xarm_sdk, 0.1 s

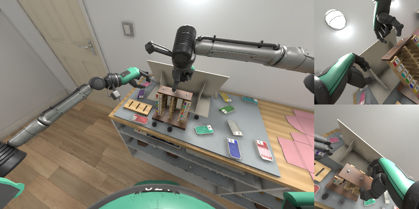R 481 -85 252, -2 3 -100, 92 -38 -3, 41, tips 15 9 117, 15 86 118, 6 44 75, -10 40 66, -22 39 59. L 547 61 216, 39 -51 -76, -47 60 -64, 23, tips 15 -28 125, 24 -66 126, 7 -65 126, -10 -40 66, -21 -39 59. Base. Head 0 45. Camera 100 0 541, 68 0 -74, 0 -100 0
right.set_servo_cartesian([480.7, -85.3, 252.1, -178.2, -1.3, 67.3])
right.set_gripper_position(364)
right.move_thumb(14.8, 8.6, 116.8)
right.move_index(15.0, 85.6, 118.2)
right.move_middle(6.2, 44.0, 74.5)
right.move_ring(-9.6, 39.9, 65.9)
right.move_little(-21.6, 39.3, 59.1)
left.set_servo_cartesian([547.4, 61.3, 216.1, -139.9, -0.2, -142.3])
left.set_gripper_position(201)
left.move_thumb(15.2, -28.0, 124.7)
left.move_index(23.7, -65.9, 126.0)
left.move_middle(6.7, -65.5, 125.6)
left.move_ring(-9.6, -40.4, 65.9)
left.move_little(-21.1, -39.3, 59.3)
base.move(0.0, 0.0, 0.0)
head.move(0.0, 45.0)

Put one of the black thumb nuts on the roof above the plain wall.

right.set_servo_cartesian([480.2, -97.3, 255.7, -179.1, -1.6, 70.3])
right.set_gripper_position(365)
right.move_thumb(14.7, 8.1, 116.5)
right.move_index(15.0, 85.8, 118.1)
right.move_middle(6.2, 44.1, 74.6)
right.move_ring(-9.7, 39.8, 65.9)
right.move_little(-21.2, 39.5, 58.3)
left.set_servo_cartesian([534.2, 66.4, 216.5, -141.4, 0.3, -144.3])
left.set_gripper_position(221)
left.move_thumb(15.2, -26.0, 124.7)
left.move_index(23.5, -66.4, 126.0)
left.move_middle(6.7, -67.5, 125.6)
left.move_ring(-9.7, -40.1, 66.1)
left.move_little(-20.8, -39.3, 59.4)
